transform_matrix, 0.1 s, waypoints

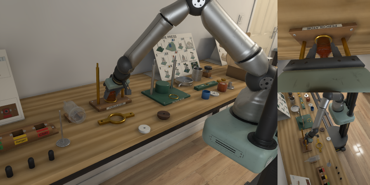R 566 344 895, 53 0 -85, 1 100 0, 48. Camera -243 859 1353, 69 -59 -42, -63 -77 6
matrix: -0.847 0.007 0.532 0.566 0.007 1.000 -0.003 0.344 -0.532 0.001 -0.847 0.895; gripper: 0.048

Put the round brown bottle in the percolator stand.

matrix: -0.846 0.008 0.532 0.566 0.007 1.000 -0.003 0.344 -0.532 0.001 -0.846 0.895; gripper: 0.064
